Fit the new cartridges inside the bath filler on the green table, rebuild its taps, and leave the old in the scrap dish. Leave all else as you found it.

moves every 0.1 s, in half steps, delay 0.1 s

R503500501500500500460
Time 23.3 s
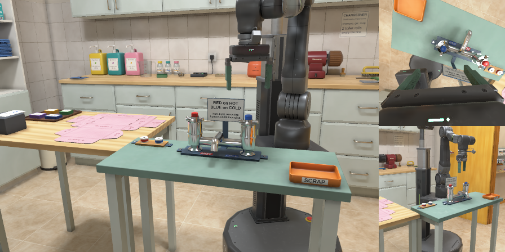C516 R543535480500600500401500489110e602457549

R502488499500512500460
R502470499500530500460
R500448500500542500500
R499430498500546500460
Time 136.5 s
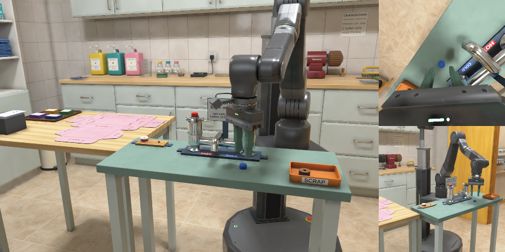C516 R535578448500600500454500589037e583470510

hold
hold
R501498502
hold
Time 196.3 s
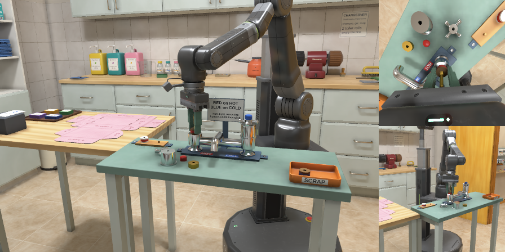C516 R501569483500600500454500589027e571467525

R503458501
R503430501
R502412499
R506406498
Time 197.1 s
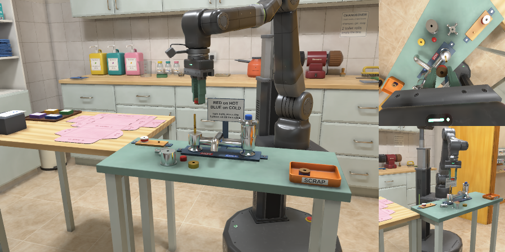C516 R509544478500600500459500591027e582463531

R588512443500522500500
R589522441500522500500
R589528441500520500500
R590532443499520498500
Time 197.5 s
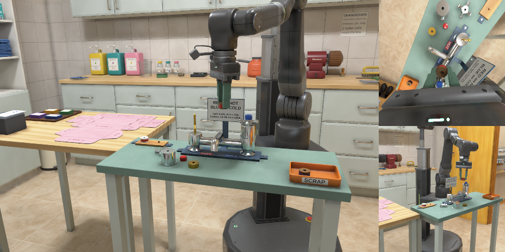C516 R527548465499600500475499597027e588462529

R590534443499522498500
R588538443500522500500
R587540446500522500500
R585540446497522499500
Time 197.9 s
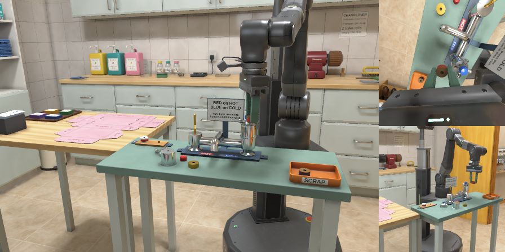C516 R546556453499600501490499600027e593462524

R584540445497520499500
R584542445500520500500
R585542446500522500500
R580542450497522499500
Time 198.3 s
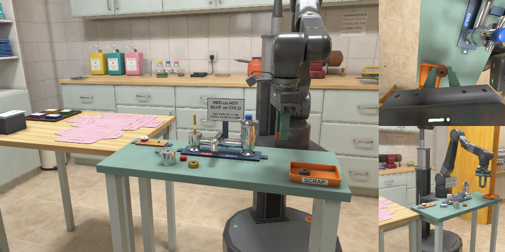C516 R564565441499600501506499600027e597465516

R573538455497522499500
R563534461500520500500
R553530464500520500500
R541524473499522498500
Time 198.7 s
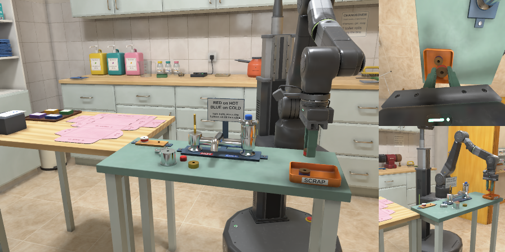C516 R578573431499600501522499598027e601468508

R532518482499520498500
R521512488498512501500
R513508493
R506504498
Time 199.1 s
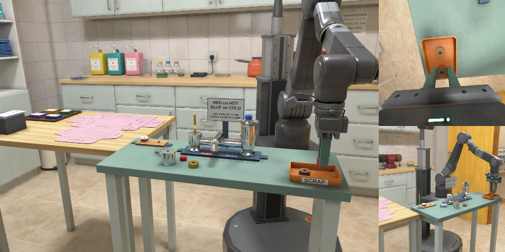C516 R583576428500600500531500595027e603470505

R503500501
hold
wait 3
R499498503
hold
